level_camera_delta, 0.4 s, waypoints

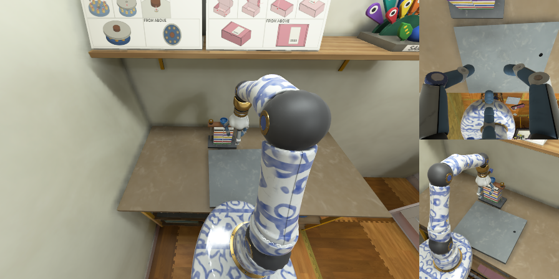R 131 521 475, 0 100 1, 86 0 -51, 58, tips 0 -37 147, 32 18 147, -32 19 147. Base. Camera 776, 0 75 66, 100 0 0

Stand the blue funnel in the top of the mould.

done
